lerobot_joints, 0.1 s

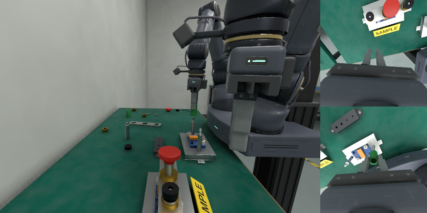R joints -47 33 5 116 -20 49 89, 278 48 164, 0 0 -100, -36 -93 0, 27. L joints 50 4 10 103 -18 62 -54, 302 486 217, 0 0 -100, -35 -94 0, 15. Torso joints 507. Base. Camera 413 696 314, 2 -97 -23, -100 -2 1
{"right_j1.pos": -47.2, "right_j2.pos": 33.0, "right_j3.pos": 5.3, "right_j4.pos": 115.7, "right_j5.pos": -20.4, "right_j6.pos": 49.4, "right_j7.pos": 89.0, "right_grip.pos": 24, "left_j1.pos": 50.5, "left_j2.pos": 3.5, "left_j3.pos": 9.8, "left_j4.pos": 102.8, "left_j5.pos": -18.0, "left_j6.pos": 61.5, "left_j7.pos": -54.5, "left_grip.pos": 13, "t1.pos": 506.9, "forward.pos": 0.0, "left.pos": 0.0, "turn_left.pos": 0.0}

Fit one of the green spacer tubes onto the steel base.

{"right_j1.pos": -47.2, "right_j2.pos": 33.8, "right_j3.pos": 5.0, "right_j4.pos": 116.0, "right_j5.pos": -20.7, "right_j6.pos": 48.3, "right_j7.pos": 89.2, "right_grip.pos": 1, "left_j1.pos": 50.5, "left_j2.pos": 3.5, "left_j3.pos": 9.8, "left_j4.pos": 102.8, "left_j5.pos": -18.0, "left_j6.pos": 61.5, "left_j7.pos": -54.5, "left_grip.pos": 13, "t1.pos": 506.9, "forward.pos": 0.0, "left.pos": 0.2, "turn_left.pos": 0.0}
